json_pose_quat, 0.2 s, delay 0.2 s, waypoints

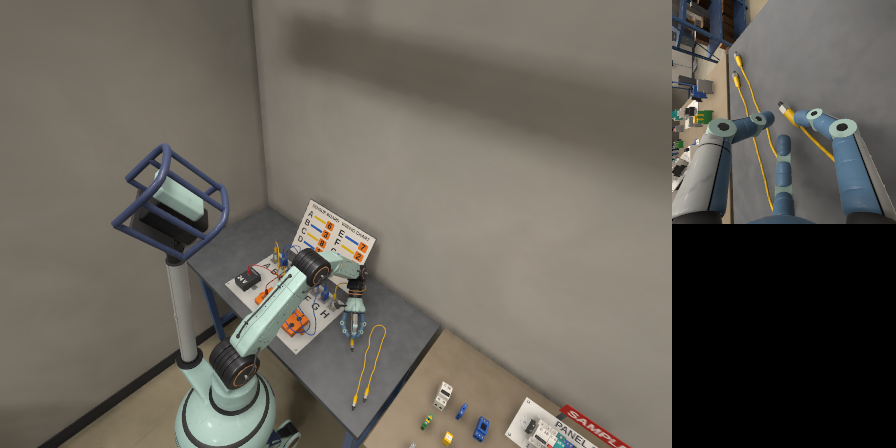R 404 -150 37, -58 -50 -64, 48 42 -77, 27, tips 0 -21 147, 19 11 147, -19 10 147. Base. Camera -209 -497 1191, 60 48 -64, 67 -74 7
{"arm": {"position": [0.404, -0.150, 0.037], "rotation": [0.177, -0.375, -0.825, 0.385], "gripper": 0.027, "thumb": [0.000, -0.021, 0.147], "index": [0.019, 0.011, 0.147], "middle": [-0.019, 0.010, 0.147]}, "base": [0.000, 0.000, 0.000]}

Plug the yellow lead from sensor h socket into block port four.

{"arm": {"position": [0.392, -0.160, 0.014], "rotation": [0.176, -0.375, -0.825, 0.384], "gripper": 0.028}}
